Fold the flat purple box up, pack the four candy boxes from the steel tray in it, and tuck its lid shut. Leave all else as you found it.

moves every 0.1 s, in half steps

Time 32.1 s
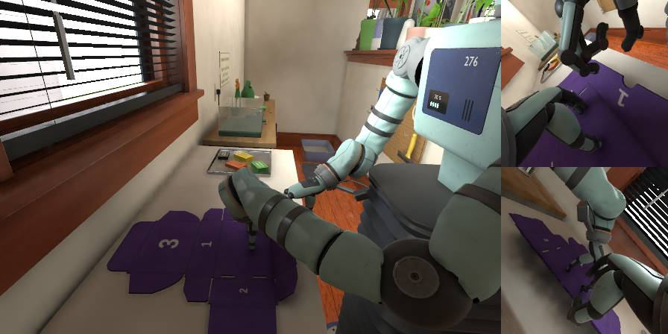C523 R526585382471596495406471482025t513513590i513565591m505537562e594571452 L506598382507600500502500400051t509494604i517429605m503430604e550552306

hold
hold
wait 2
R502498501
hold
hold
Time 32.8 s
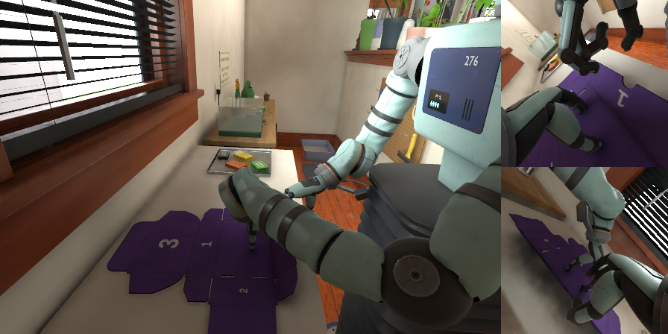C523 R527585382471596495406471482025t513513590i513565591m505537562e594571453 L506598382507600500502500400052t509494604i517429605m503430604e550552306

hold
R497508503501498502500t500501500i500499500 L508498498
R495518504499496502500t500505499i500495499m500500498 L501482498499498498500
R493520504499496502500t500502500i500498500m500500499 L476478497502490499500t502500500i500499500m500498501
R495518504499496502500t501505499i501495499m500500498 L451482492500482500500
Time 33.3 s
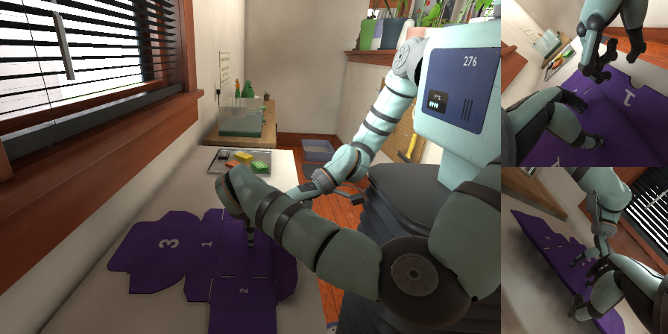C523 R525589383470595494407469480021t513516590i514562591m505537561e593570455 L502596381508600501507500400051t513493605i518429605m504428605e549551305

R495518504499494502500t500498501i499502501m500500501 L441494491500480500500
R495520504i500502501 L443504490500482500500
R494520502499496502500 L465512496
R492518500499494502500t500499500 L489520499
R485508500499496504500t500501500e480492510 L500524500
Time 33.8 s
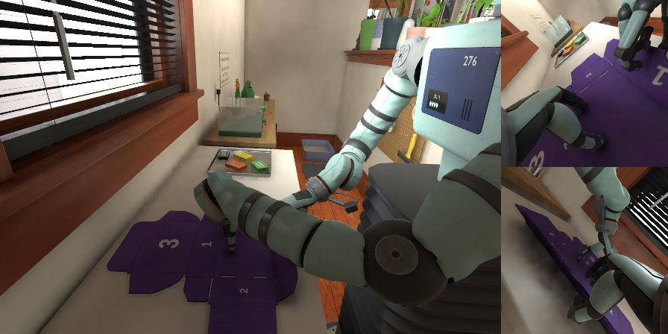C523 R523594383469595491409467476023t513515591i514564592m505537562e592568459 L492598380509600502517500401052t513493605i517428605m504428605e545548309

R479498500t501502500i500498500e478492505 L504524499
R475492501t500503499i500496499e479494500 L503526497
R473486500t500501500i500498500e479494498
R468482499500500500500t500503499i500497499 Lm500498502
R465482500t500509498i501492498m500500497 Lm500497502
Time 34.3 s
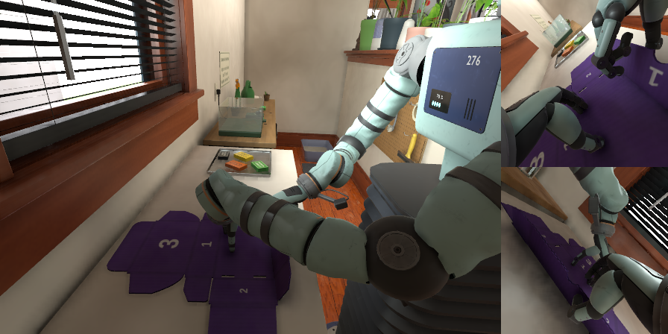C523 R516591383467594491409466476020t514516590i514560591m505537562e586566459 L492598380507600502517500401053t512494604i518428605m503430604e545548310

R459488502499500504500t501516495i502486494
R454494501498500507500t501517495i502487494 Lm500496503
R454504501t502516494i502491495m500500497 Lt501498500
R456514501t500510497i500498500
R465522500t500506499i500497501m500500497e476490497 Lm500495503
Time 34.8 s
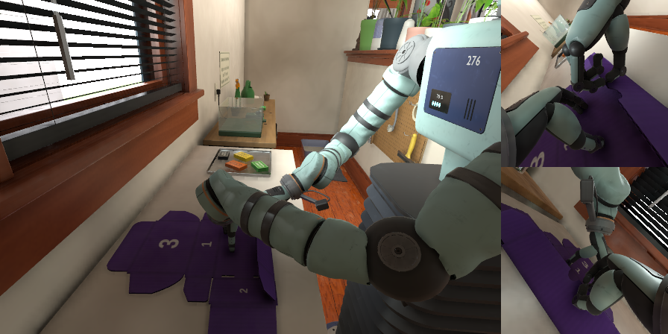C523 R505593384464593490410463476000t515532586i516546586m505537557e580564458 L492598380507600502517501401053t513495604i517428605m504430604e545548310

R473524502501500498500t500507499i500497502m500500497 Lt501497501
R486516502t499492504i498507505m500500502 Lm500494504
R492508502t499488507i498511505
R504494501501500491500t499484508i498512504 Lm500494503
R523484499504500484500t499485508i499505501m500500502
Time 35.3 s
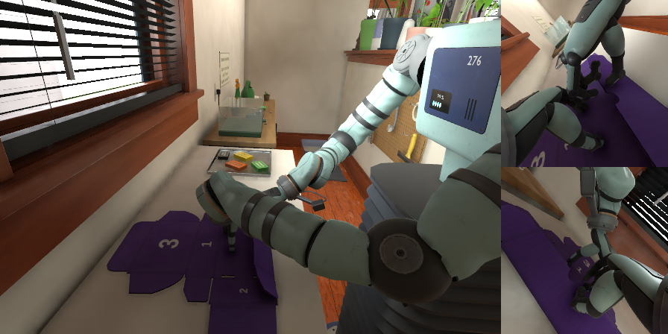C523 R505593384468594491409467476010t515524590i514556591m505537559e577563458 L492598380507600503517502401052t513494605i517428605m504429605e546549310

R541486498505500482500t498483505i499505501m500500504
R554488505504500484500i500504500 L503526497497500497500m499493503
R556476531504502484500t498487499i499509500e531508520 Lt500497500m499492503
R552464560504506484500t498494498i499510500e534502538
R556474575504506484500t500499498e546500549 Lm499492502
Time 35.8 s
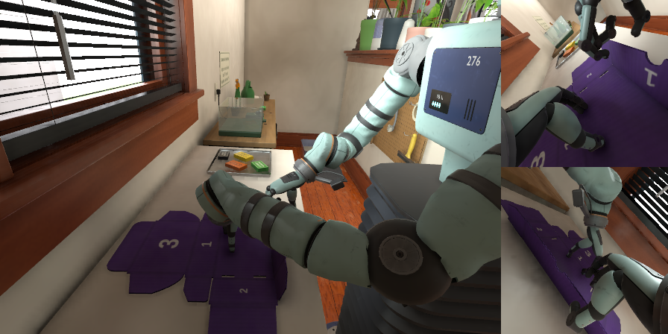C523 R520587392482598495404481477032t512507591i513566592m505537562e584565462 L492598380507600503517502401052t513494605i517428605m504429605e546549310

R563492583505506484500t500503499e557496558 L503526497m499491502
R564504587505506482500
R559516584505506482500
R540544576505506482500 L503526497
R517564562504506484500 Lm499491503
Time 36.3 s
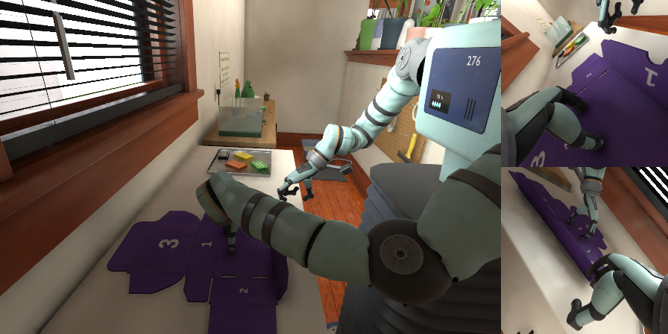C523 R534591412495600499402495481030t512510591i513568592m505537562e600562478 L492598380507600503517501401052t513493605i517428605m504429605e546549310

R505546536
R500516513501502496500 Lm499490503
R498502501501500498500
Lm499490502
hold
Lt501498500m499489502
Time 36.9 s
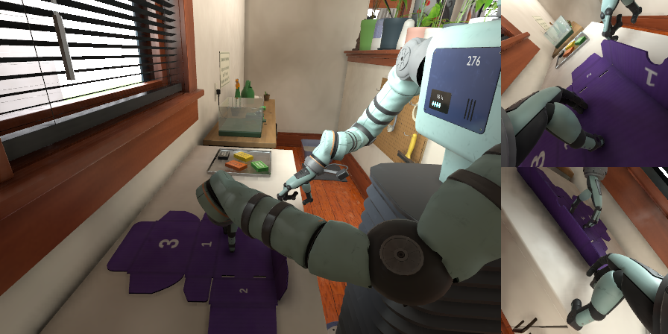C523 R536597417500600500401500483030t512510591i513568592m505537562e602560480 L492598380507600503517502401052t513493605i517428605m504429605e546549310

R494500500
hold
hold
hold
R452498500500502500500e460498493
R410498498500504500500e427496480 Lm498489502
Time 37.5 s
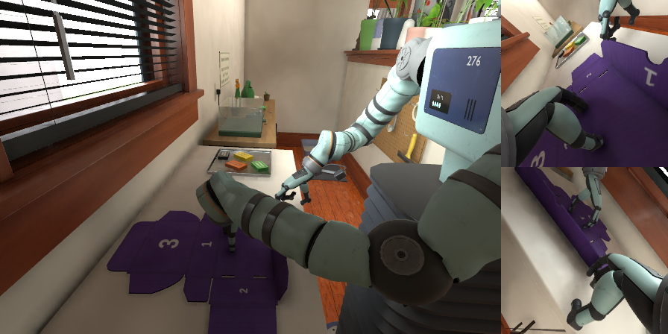C523 R531597416499600500401499483030t512510591i513568592m505537562e599560480 L492598380506600503517502401052t512493604i517428605m503428605e546549309

R410498492499506498500e431498473 Lm499489502
R429498486499506498500 Lt501499500
R450494473500506500500
R466492462501506502500i500501499
R483490459500506500500 Lm499488503
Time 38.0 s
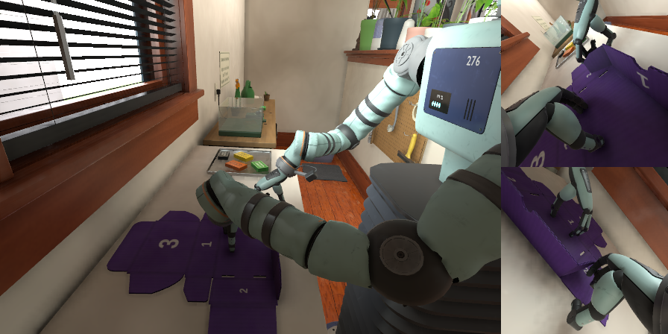C523 R515596412500600500401500488030t512510591i513568592m505537562e585561470 L492598380507600503517502401052t513493604i517428605m504428605e546549310

R498488459500506500500
R507492460
R508496464t501502499i500498500
R505498475t500501500i500499500
R498500486t501504500i501495500m500500498 Lt501499501
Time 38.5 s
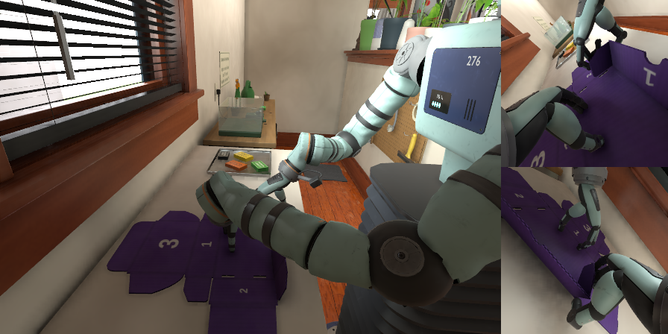C523 R515594401500600500400500492029t513511591i513568591m505537562e583565461 L492598380507600503517502401052t513493604i517428605m504428605e546549309

R495500491t500508499i501492499m500500497 Lm498487502
R495500491t501508499i501491499
R495500491t501510498i501491498m500500497
R495500491t501507499m500500497
R495500491t501504499i500498499 Lt501500500
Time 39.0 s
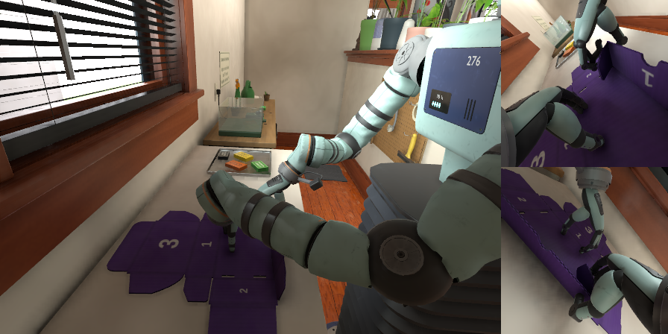C523 R515594399500600500400500492016t513519590i515557589m505537559e582565459 L492598380507600503517502401052t512493605i517428605m503428605e546549310

R495500489t501504499i500499500m500500497
R493500490t501504499i500499500 Lm498486502
R493498492t501505499i500498500m500500498
Rt501508498i501492498m500500498
Rt502511497i501492498m500500498
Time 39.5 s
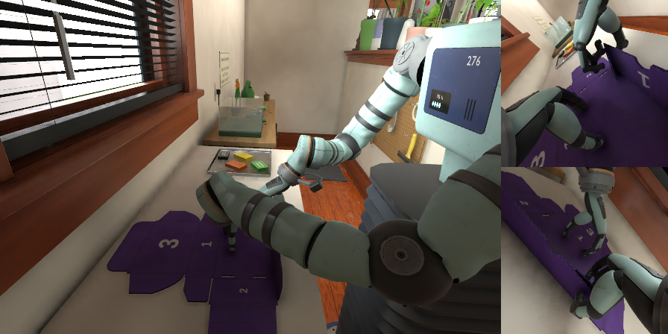C523 R514594396500600500400500491012t513521590i515554589m505537556e581565457 L492598380507600503517502401052t512493605i517428605m503428605e546549309

R496500499t502509498i501495500m500500498
Rt502509497i500497500m500500498
Rt502509497i500498500m500500498 Lt502501500
Rt502511496i500495499 Lm499485502
Ri501495499
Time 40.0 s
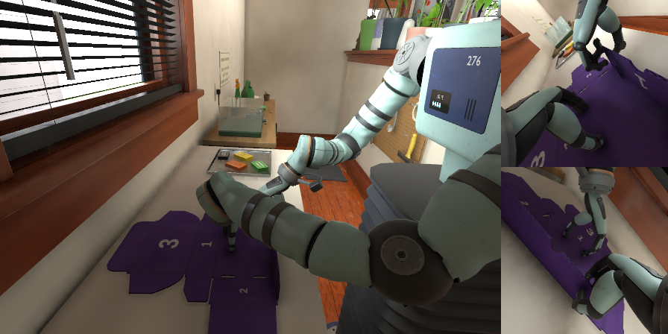C523 R514594396500600500400500491004t513526590i516547588m505538553e581565457 L492598380507600503517502401052t512493604i517428605m503428605e546549310

Rt503511496
R496502499t502500501i499505504m500498510
Rt502504499i499502503m500498508
Rt502508497i500498500m500499505
Rt501511494i501492496m500500501
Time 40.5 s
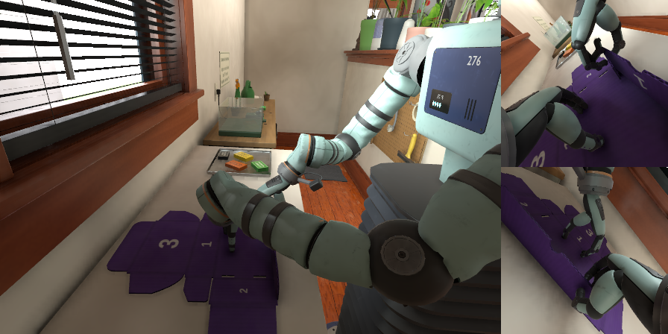C523 R514594396499600500400499491003t514526591i516547591m505536556e581565457 L492598380506600503517502401052t512493604i517428605m503428605e546549310

Rt501509496i501495497m500501498
Rt502511495i501496498
Rt501508497i500498499
R495504506t500503499i500499500m500499500 Lt502502501m499484502
R497504509t500499500i500501500m500499501e498496513
